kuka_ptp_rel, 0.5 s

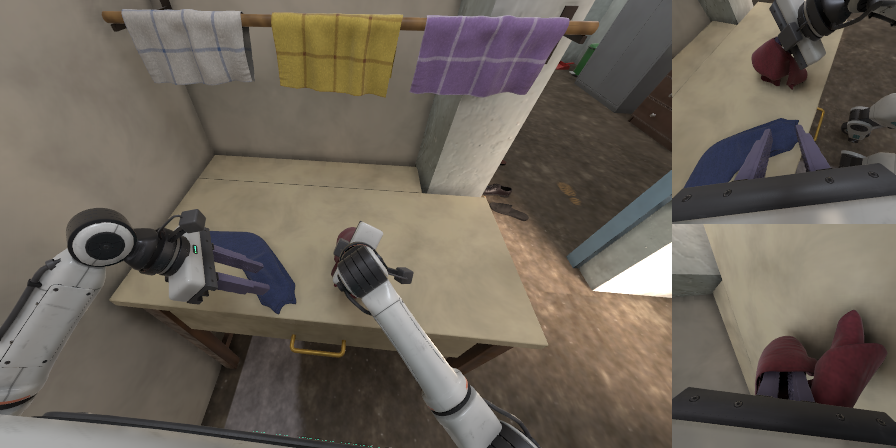R joints 15 -4 -41 100 159 77 152, 534 2 826, 72 6 -69, -66 37 -65, 13. L joints 1 38 -1 129 64 -89 -28, 389 192 878, 28 -50 -82, -87 -49 0, 44. Torso joints 373. Base. Head 6 49. Camera 148 8 1339, 66 7 -75, 10 -100 0

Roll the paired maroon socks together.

R: PTP_REL {A1 0.09, A2 0.50, A3 -0.63, A4 1.41, A5 0.48, A6 1.37, A7 -2.38}
R: GRIP(12.7)
